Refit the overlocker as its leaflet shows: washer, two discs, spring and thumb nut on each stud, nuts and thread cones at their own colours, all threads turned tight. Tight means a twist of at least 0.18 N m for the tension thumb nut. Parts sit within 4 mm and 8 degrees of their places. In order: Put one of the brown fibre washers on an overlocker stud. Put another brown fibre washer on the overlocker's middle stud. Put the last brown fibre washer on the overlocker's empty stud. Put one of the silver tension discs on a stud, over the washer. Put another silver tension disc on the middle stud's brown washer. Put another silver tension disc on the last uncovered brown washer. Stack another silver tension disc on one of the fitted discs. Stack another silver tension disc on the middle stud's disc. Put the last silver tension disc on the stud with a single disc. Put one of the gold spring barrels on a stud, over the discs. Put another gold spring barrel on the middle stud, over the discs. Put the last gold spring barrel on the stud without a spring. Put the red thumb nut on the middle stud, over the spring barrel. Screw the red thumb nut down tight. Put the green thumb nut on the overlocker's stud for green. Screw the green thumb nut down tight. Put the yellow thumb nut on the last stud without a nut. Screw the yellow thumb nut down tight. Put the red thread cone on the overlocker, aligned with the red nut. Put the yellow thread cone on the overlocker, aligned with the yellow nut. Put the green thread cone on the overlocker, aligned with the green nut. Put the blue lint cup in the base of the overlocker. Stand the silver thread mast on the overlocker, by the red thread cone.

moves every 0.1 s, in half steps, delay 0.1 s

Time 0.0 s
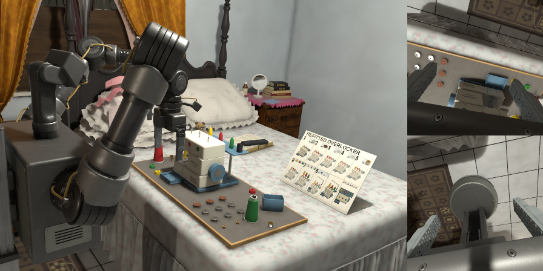C518 R480607530500600500560500420110e479525462 L458618645500600500440500580110e400548620

hold
L501500498
L503500495498504499500
L509502487495508497500
L513502477490514493500
L518500466487520491500e491512516
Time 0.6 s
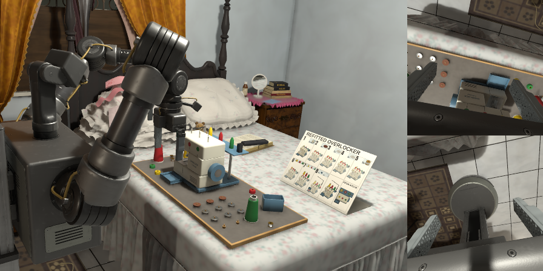C518 R480607530500600500560500420110e479525462 L459618644501600499442502582110e399548621

L524498458485526487500e490516522
L528494449482532483500e487520525
L530490443480538479500e485522529
L529480437478542475500e481524531
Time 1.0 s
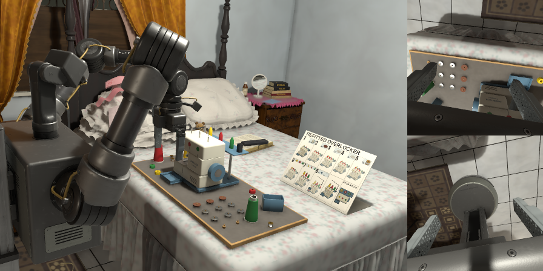C518 R480607530500600500560500420110e479525462 L464618636508599488458514590110e397551624

L527470432476546471500e479526534
L526458430478548465500e475530536
L520446431478550461500e470534537
L512432433478552454500e466536540
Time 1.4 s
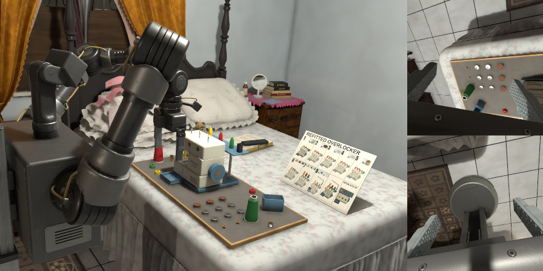C518 R480607530500600500560500420110e479525462 L470611621522592467497535594110e392558632

L502418436479552449500e461538539
L491404443482552444500e457540538
L479388449487552438500e455540537
L463372451490552433500e451536532
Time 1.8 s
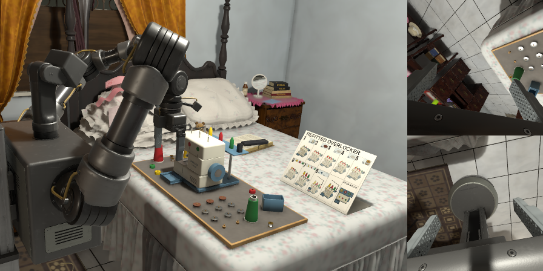C518 R480607530500600500560500420110e479525462 L470594608536576445544538582110e384565640

L444356447491550431500e451528525
L424342438495552429500e455516516
L398328425500554430500e462502506
L370326413504556430500e467490499
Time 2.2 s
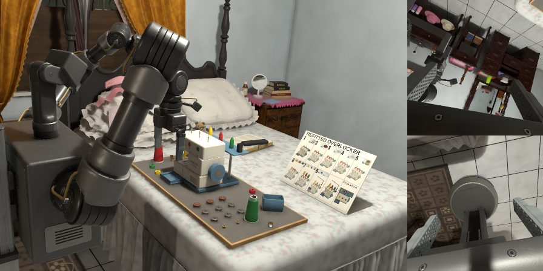C518 R480607530500600500560500420110e479525462 L458564597545553428581509557110e375568643

L343332404507560430500e468480493
L320350401511562430500e469476489
L304376407514562434500e473474486
L296406419516560438500e475474487
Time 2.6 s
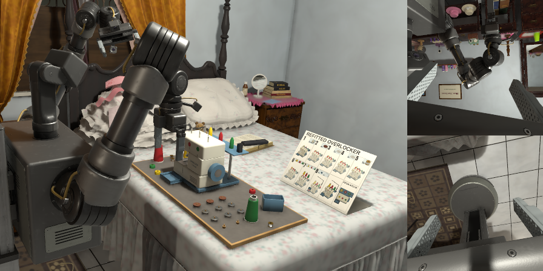C518 R480607530500600500560500420110e479525462 L431536581537540416592469525110e369565642

L296434430519558440500e476476486
L304460443520554443500e478478490
L310480455522552447500e479480485
L326498468521548451500e481482489
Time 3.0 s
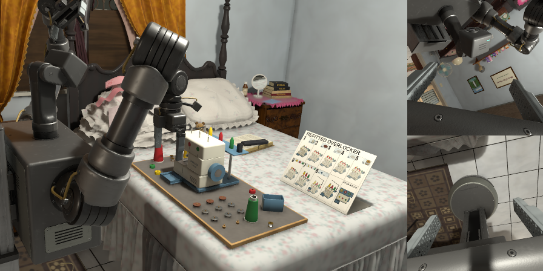C518 R480607530500600500560500420110e479525462 L391521566519540410572432486110e364560639

L342512479519544458500e485484490
L361522487519540462500
L381528494518536466500
L402528498518530471500
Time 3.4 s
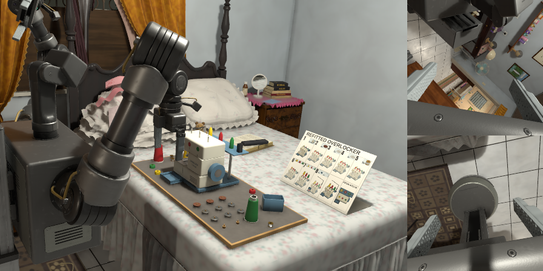C518 R480607530500600500560500420110e479525462 L358523561507548413539418458110e359557637

L420526501514524476500
L437522503511518481500
L457518502508514488500
L476512503505508493500
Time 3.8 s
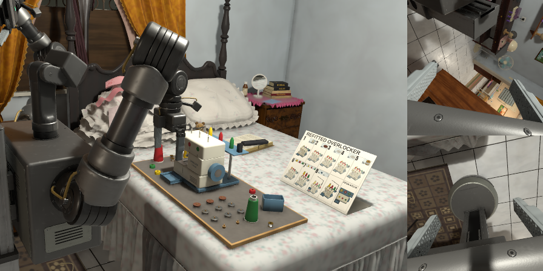C518 R480607530500600500560500420110e479525462 L341528561502556417516418445110e357556636

hold
hold
hold
hold
L498500499501502498500
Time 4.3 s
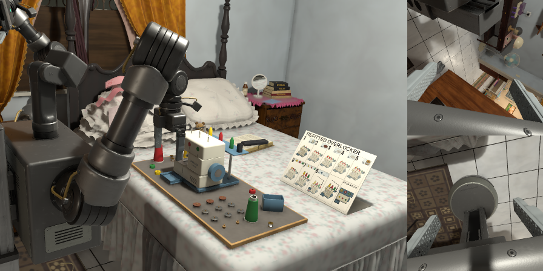C518 R480607530500600500560500420110e479525462 L338530562501558418511419443110e357556636

L493500500502506494500
L484498499503514488500
L473498501504522481500
L465500505504530473500
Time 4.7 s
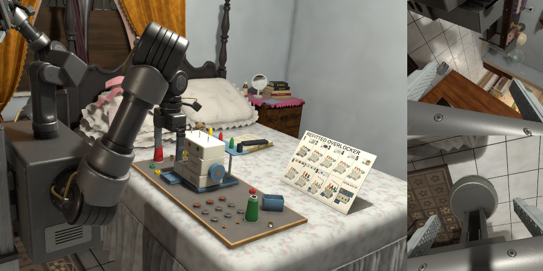C518 R480607530500600500560500420110e479525462 L335529562498559419500419441110e358555635

L457502509505536467500e528490495
L450504517505544460500
L444508525504552455500
L440512534502560448500e547486488
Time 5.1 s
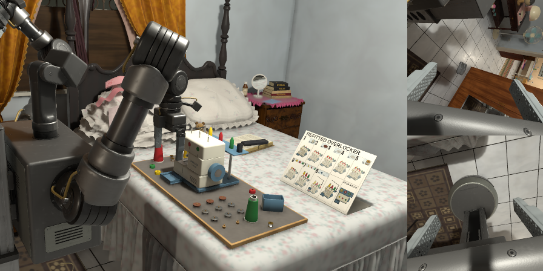C518 R480607530500600500560500420110e479525462 L325530565492563423461427444110e363553634

L437516546501566442500e555486487
L440520563499572438500e559486485
L449524579495578433500e560486480
L458530593490584430500e565486479
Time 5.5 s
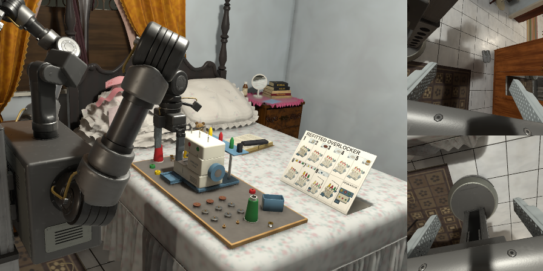C518 R480607530500600500560500420110e479525462 L313534576485568428414455475110e373550631

L471536606485588427500e567488476
L489540616480590426500e571488474
L509544625473594426500e574490470
L527546630466596426500e575492469
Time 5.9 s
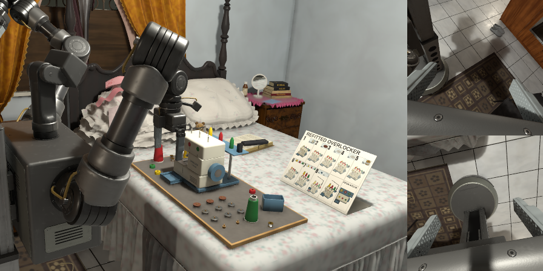C518 R480607530500600500560500420110e479525462 L310542599477568430407506537110e386549627

L543552631459598428500e573494465
L550564632454602432500e569492460
L550580629459600440500e560492459
L544602627469596450500e546488461
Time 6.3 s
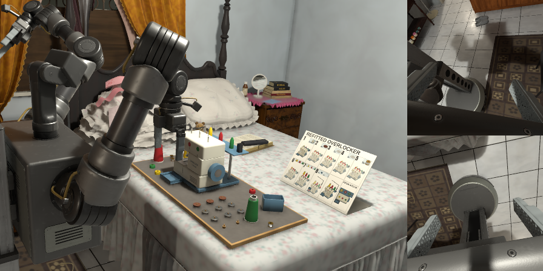C518 R480607530500600500560500420110e479525462 L318553622462561430454553571110e396549623

L541628625484590455500e533484462
L546648621501578460500e519478465
L562660615515566457500e507474466
L584662604523556455500e498472467
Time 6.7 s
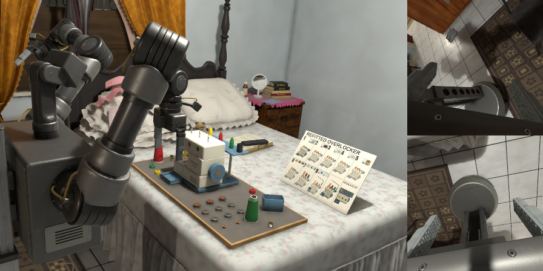C518 R480607530500600500560500420110e479525462 L326579647446569452517565574110e404547617

L607652588527548453500e497476469
L627636573528540452500e496476471
L639616556527532453500e495476472
L644596538524526454500e495478475
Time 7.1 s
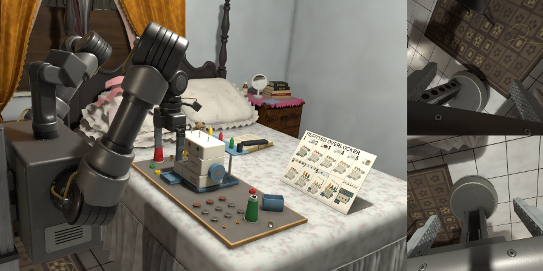C518 R480607530500600500560500420110e479525462 L348608664460589480557542571110e404543611

L641578524521520456500
L633560511515516460500
L619546504510512464500
L599532497509510470500
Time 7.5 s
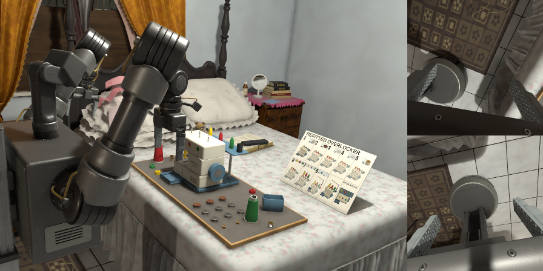C518 R480607530500600500560500420110e479525462 L378624668487599496575513564110e404539606

L577522494507506476500
L552514495504504483500
L531506497502502489500
hold
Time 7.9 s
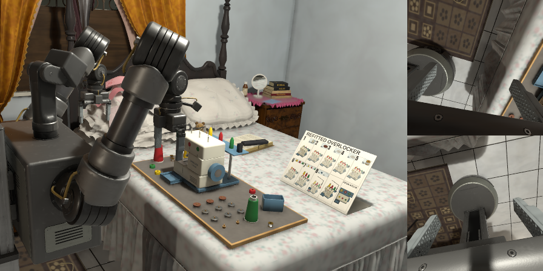C518 R480607530500600500560500420110e479525462 L389627667498600500579502562110e404538605

hold
hold
hold
B500500497
B500500491
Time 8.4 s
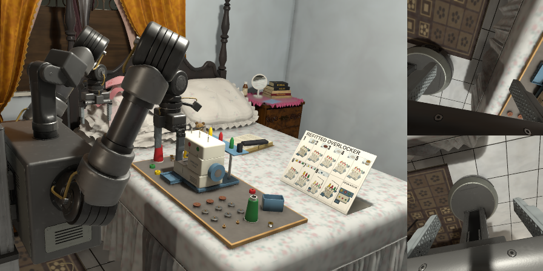C518 R480607530500600500559500420110e479525462 L391627667500600500579500562110e404538604

B500500485
B500500479
B500500474
L503500499 B500500468
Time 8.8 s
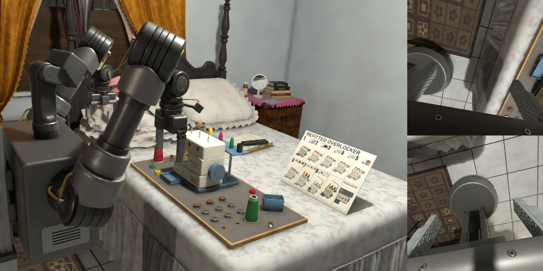C518 R482607526500600500556500417110e478525459 L398627667500600500582500558110e408538604

B500500463
R499500497 B500500459
L501498498 B500500453
B500500448
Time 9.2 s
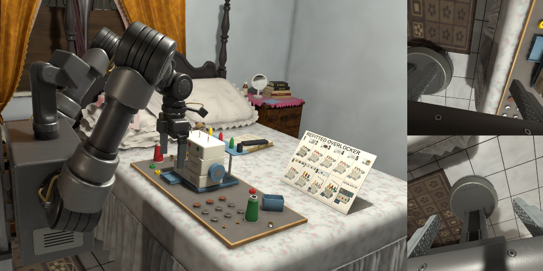C518 R484607515500600500546500411110e473525449 L418627665500600500588500548110e419538601

R501500498 B500500444
L501500498 B500500440
B500500436
B500500432
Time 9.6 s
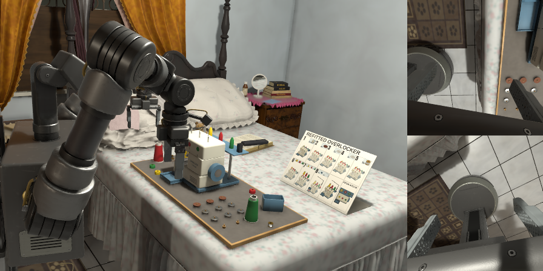C518 R486607496500600500527500404110e461525432 L451627656500600500595500530110e441538592

B500500428
B500500425
B500500422
B500500419
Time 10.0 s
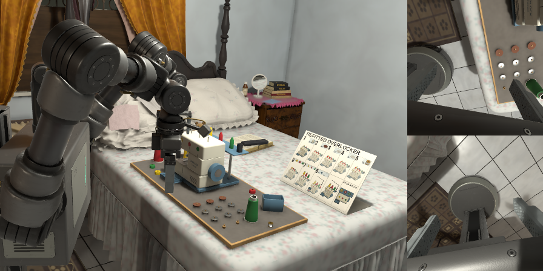C518 R485607477500600500508500400110e449525422 L481627641500600500599500511110e456538582

B500500418
L481494499 B499500416
R481496499 B499500415
B500500414
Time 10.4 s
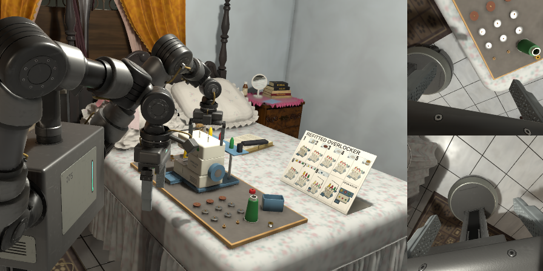C518 R476607454500600500483500401110e427524408 L513627613500600500599500486110e474537563

L502506501500502500500 B500500414
B500500414
B501500414
B501500415
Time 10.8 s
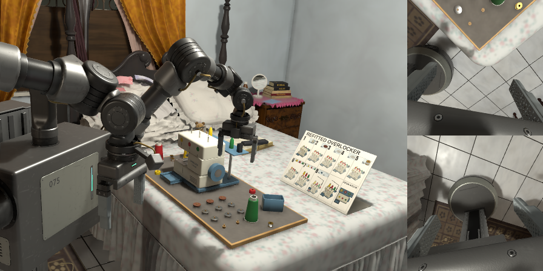C518 R461607431500600500456500410110e397524401 L542627573500600500591500458110e490537533

B500500414
L499502502 B500500416
B500500418
B500500421
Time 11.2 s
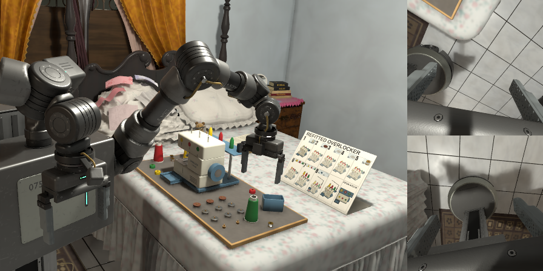C518 R444607417500600500437500422110e378524401 L555627537500600500579500438110e495537513

B500500422
B500500425
B500500429
B499500433
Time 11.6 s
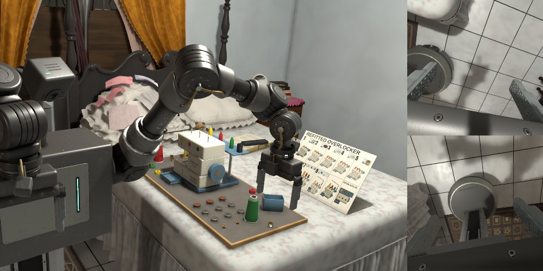C518 R421607406500600500419500441110e352524408 L559627494500600500561500420110e496537482

B499500438
B500500441
L502506494 B499500443
B499499448
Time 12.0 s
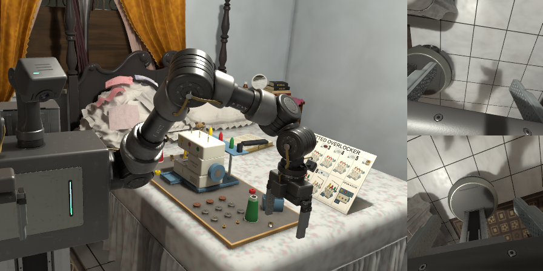C518 R408608400499600501410499456110e337525416 L559629462499600501545501411110e491538463

B500499454
B500499460
L507506512 B500499466
R511502502 B501499472
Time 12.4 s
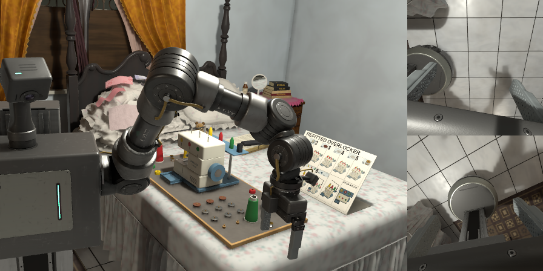C518 R393607401500600500406500467110e328524422 L551626445500600500535500406110e487537453

B501499476
B500499482
R493502503 L492496504500498500500 B500499487
B500499493
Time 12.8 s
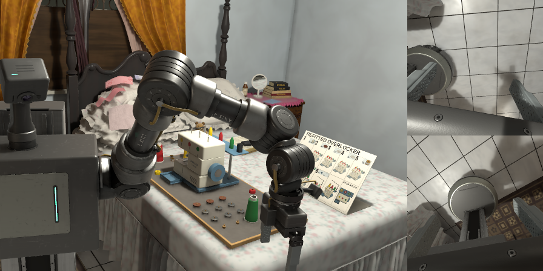C518 R387607400500600500404500474110e323524428 L547626434500600500529500404110e483537446

B499499498
L502504504 B493499501
B485499500
B476499497
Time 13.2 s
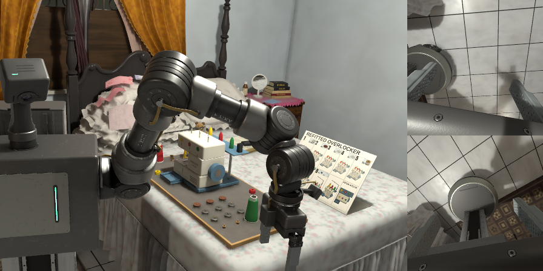C518 R388607402500600501404500473110e323524430 L548627437499600501530501405110e483537449

R495498511 B468500495
B460500493
B454500494
B447500495
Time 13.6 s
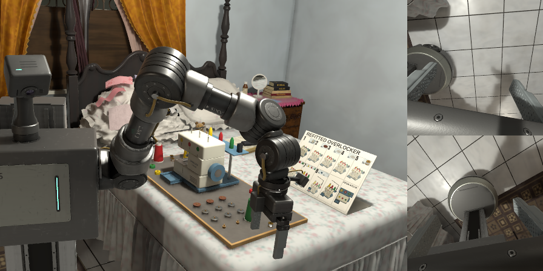C518 R383607418500600500404500473110e318524446 L543627454500600500530501405110e479537465

B442501495
B437501495
B433501494
B430501496
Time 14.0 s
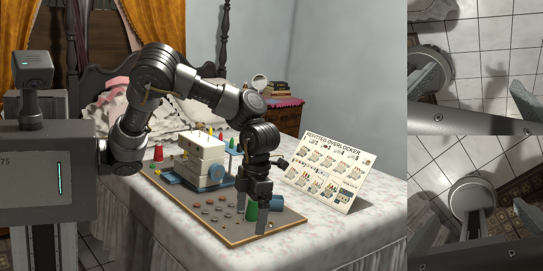C518 R375607444500600500404500474110e311524472 L536627479500600500529501404110e471537490

B430501497
B429501499
B430501499
B431501500
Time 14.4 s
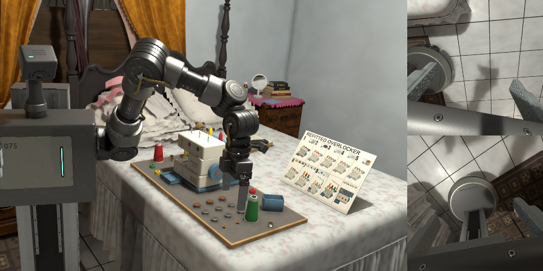C518 R367607474500600500403500474110e302524502 L527627507500600500528500404110e463537519

B433501502
B438501502
B440501500
B447501502
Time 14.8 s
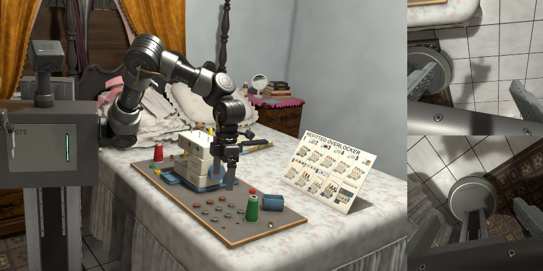C518 R363606499499600499403499474110e296524522 L523627532499600499529500404110e457537539

B455501502
B462501502
B468500502
B477500502
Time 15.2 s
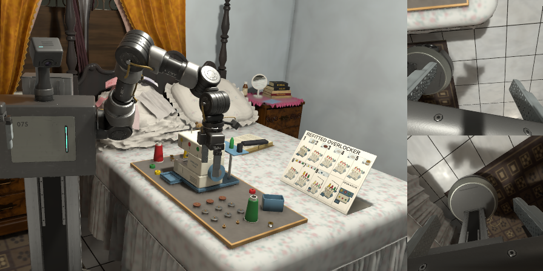C518 R351607517502600500403502474110e289525540 L511623550502600500528499404110e450537557

B487500501
B496500501
B500500507
B500500519
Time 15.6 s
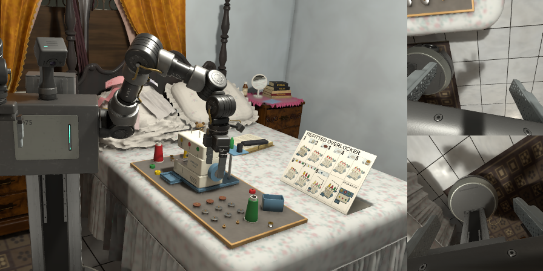C518 R358607521499600500404499473110e292525546 L517628556499600500530501405110e452538565

L484492499 B500500533
B501500546
R518502505 L517514507 B501500558
R512502503 B500500567
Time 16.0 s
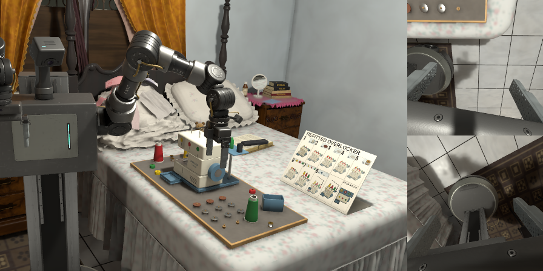C518 R365607521500600500407500463110e298525540 L521627573500600500540500408110e456538573

L496498502 B500500572
B500500575
L496498502 B500500573
B500501570
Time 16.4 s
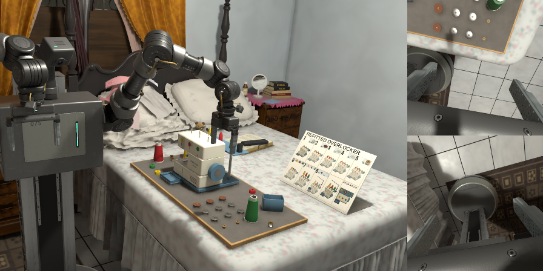C518 R388607526500600500419500442110e321525528 L526626614500600500561500420110e464538601

B500501563
L498502499 B500501553
B500501542
L496498495 B500501529
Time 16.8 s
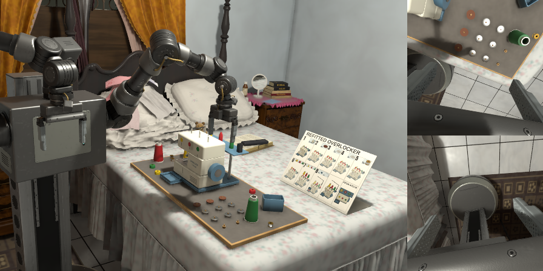C518 R404607533500600500429500429110e336525523 L525627642500600500573500432110e466538619

L501502496 B499501514
R499502497 L502504494
R497502498 L499502497
hold
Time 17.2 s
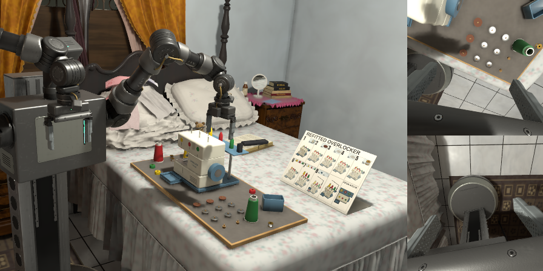C518 R405607534500600500431500427110e338525523 L524627646500600500575500433110e465538622

hold
hold
L501484503500510500460 B500500500
L502468504500522500460
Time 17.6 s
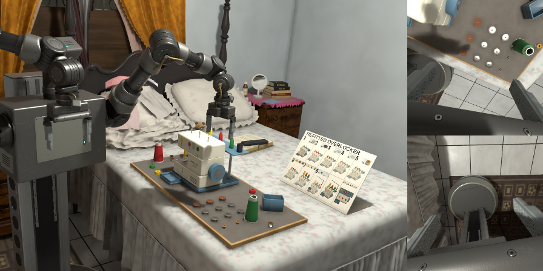C518 R405607534500600500431500427110e338525523 L525626646499600500573500432110e465538622

L506476509500532500460
L512506518500538500460
L520546528500540500461
L526576533500540500500
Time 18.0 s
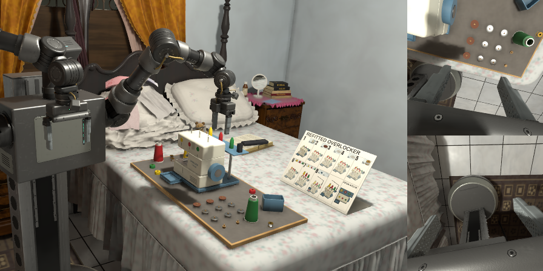C518 R405607534500600500431500427110e338525523 L527625649500600500554500416057e468540623

L527592535500540500500
L525592534500542500500
L522590532498540499500
L518594527498540499500
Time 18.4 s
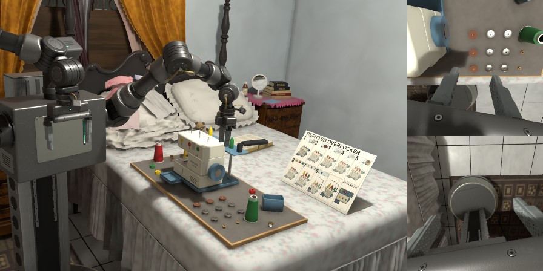C518 R405607534500600500431500427110e338525523 L531641655499600500531500405046e478548623

L516596523501540498500
L514596519501540498500e545560502
L510596514500540500500
L506598509498540499500
